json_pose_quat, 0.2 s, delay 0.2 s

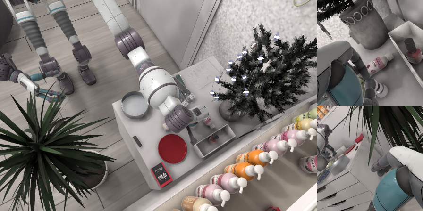R 430 -86 13, 16 92 -35, 98 -17 0, 119, tips 21 -14 152, 30 130 154, 6 130 155. L 939 399 44, -2 9 -100, 8 -99 -9, 10, tips 25 -37 133, 26 -78 134, 8 -56 79. Camera 1056 7 932, -28 29 -91, 52 85 11
{"right": {"position": [0.430, -0.086, 0.013], "rotation": [0.366, -0.631, -0.528, -0.435], "gripper": 0.119, "thumb": [0.021, -0.014, 0.152], "index": [0.030, 0.130, 0.154], "middle": [0.006, 0.130, 0.155]}, "left": {"position": [0.939, 0.399, 0.044], "rotation": [0.046, -0.998, -0.043, 0.007], "gripper": 0.010, "thumb": [0.025, -0.037, 0.133], "index": [0.026, -0.078, 0.134], "middle": [0.008, -0.056, 0.079]}}

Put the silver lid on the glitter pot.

{"right": {"position": [0.429, -0.087, 0.013]}, "left": {"position": [0.944, 0.400, 0.030], "rotation": [0.072, -0.996, -0.043, 0.004], "gripper": 0.008, "index": [0.026, -0.077, 0.134], "middle": [0.008, -0.055, 0.081]}}
